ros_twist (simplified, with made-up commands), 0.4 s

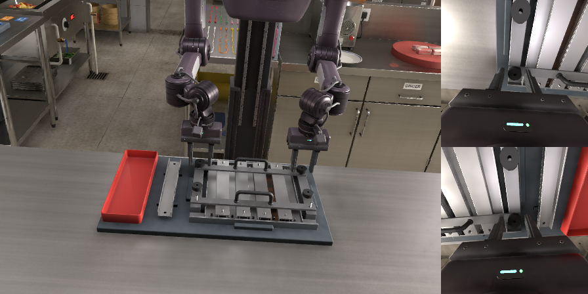R 423 -166 68, 0 0 -100, 1 -100 0, 44. L 421 134 68, 1 0 -100, 2 -100 0, 44. Base. Camera 1433 -131 739, -85 2 -52, -2 100 7

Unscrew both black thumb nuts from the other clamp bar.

right_twist: {linear: {x: 0.000, y: 0.000, z: -0.005}, angular: {x: 0.00, y: 0.00, z: 0.00}}
right_gripper: {position: 0.044}
left_twist: {linear: {x: 0.000, y: -0.001, z: -0.003}, angular: {x: 0.00, y: 0.00, z: 0.00}}
left_gripper: {position: 0.044}
cmd_vel: {linear: {x: 0.000, y: 0.000}, angular: {z: 0.000}}
